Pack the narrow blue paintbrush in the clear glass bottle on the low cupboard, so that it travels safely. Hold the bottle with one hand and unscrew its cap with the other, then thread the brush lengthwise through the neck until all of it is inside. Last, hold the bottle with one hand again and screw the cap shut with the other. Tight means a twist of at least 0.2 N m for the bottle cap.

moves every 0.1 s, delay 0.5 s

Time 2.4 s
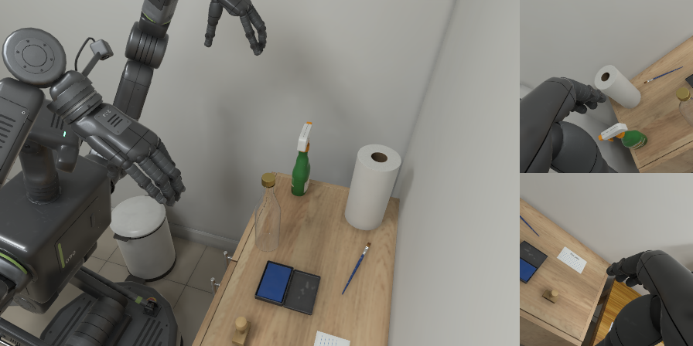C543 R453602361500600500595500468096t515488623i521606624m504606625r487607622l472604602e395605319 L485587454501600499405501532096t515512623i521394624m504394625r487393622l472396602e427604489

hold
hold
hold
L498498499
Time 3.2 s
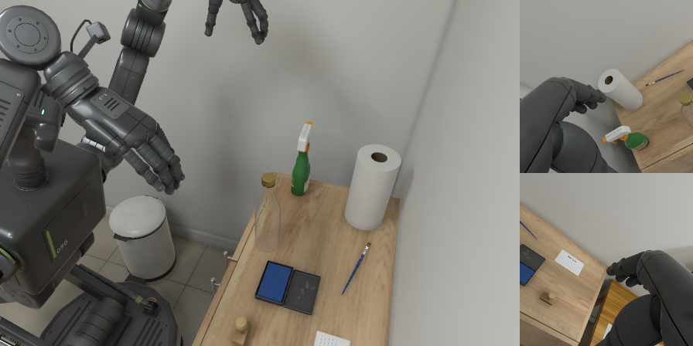C543 R454597361500600500595500468096t515488623i521606624m504606625r487607622l472604602e397600320 L486582454500600499405500532096t515512623i521394624m504394625r487393622l472396602e426596489

Ri498500500m502480462r504470449l505456453
R498499499l502485461
Rl501500480
Rm500500498
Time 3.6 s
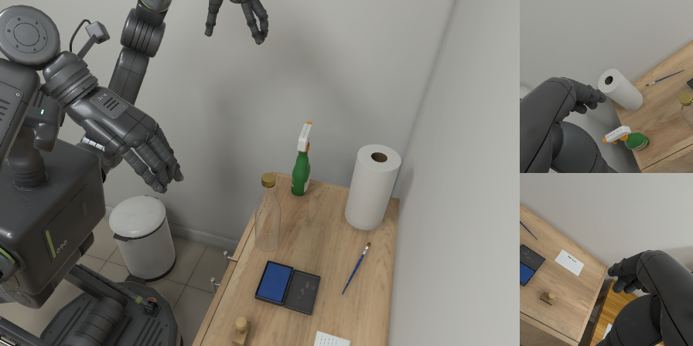C543 R454597361500600500595500468088t515488623i518605624m504576620r487585622l473593607e397600319 L486582454500600499405500532096t515512623i521394624m504394625r487393622l472396602e426596489

R498499503506498501500t500504501i500496501r500500499l501500497e499500497 L500507498497499500500
R496498512520492504500t500510502i500490502e499505489 L504528495487497501500
R494497520533487507500t500512501i500488501 L507548493478495502500
R492494523541486510500t500512500i500487500 L510560491472494503500
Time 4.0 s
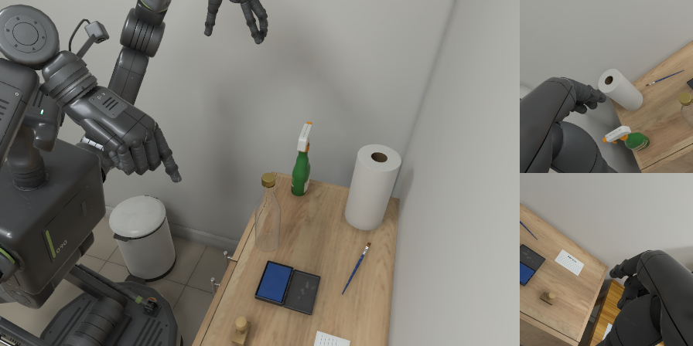C543 R454597361500600500595500468072t515488623i515605624m506544575r490540567l478539562e397600319 L486582454500600499405500532096t515512623i521394624m504394625r487393622l472396602e426596489

R490489521542487512500t500510500i500489500 L510562490471493503500
R485482517542489515500t500511500i500489500 L509563489471493503500
R482477513541490517500t500505500i500495500 L508562488471493503500
R480472508540491520500t500503500i500496500 L508561488471493503500
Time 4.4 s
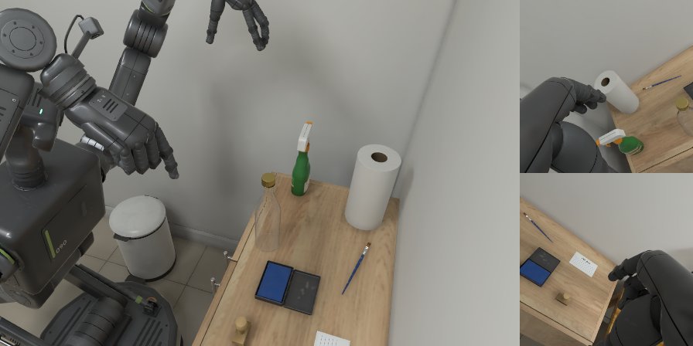C543 R453597364497599515596507474061t515495625i515598626m506544574r490540566l479539560e396600318 L487589452500599490405503530096t515512623i521394624m504394625r487393622l472396602e426598494

R481469502540492522500t500503500 L508563489471493503500
R482465497539493525500 L509564488471494503500
R483463492536493527500t500501500i500498500 L509563488472494502500
R485460486535492528500t500507499i500491499m500500498r500500498l500500499 L508562488472494502500
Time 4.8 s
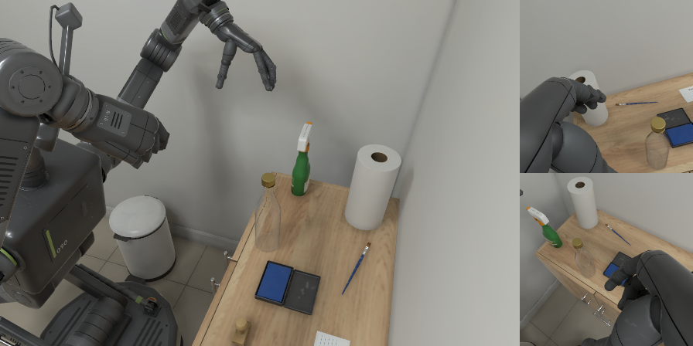C543 R449592374476575561595530501039t515509625i515582626m506544574r490540566l479539560e402609310 L491612447498589454402508519096t515512623i521394624m504394625r487393622l472396602e428620517

R487460481533492529500t500499500i499500500m500499500r500499500l501500500 L508562488472493503500
R490460475532492531500t499500500i500503500m500500501r500500501l500500501 L508563487472493503500
R494464474528492529500t500498500i500505500m500500501r500500501l500500501 L508558487475493502500
R498473478521494523500 L505543490481495501500
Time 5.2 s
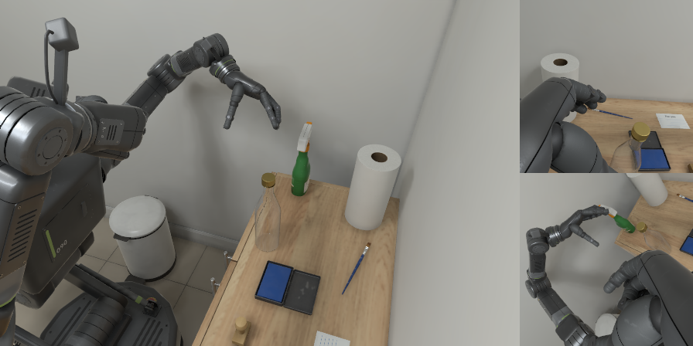C543 R441578376454525585582548531035t515512625i515580626m506544574r490540566l479539560e407619304 L495636442500565424401508507096t515512623i521394624m504394625r487393622l472396602e426645530

R499482484514495516500 L503529494486497501500
R499486487510496512500 L502521496489497501500
R500487487510496512500 L502521497490497501500
R500487486510496512500 L502521496491498501500
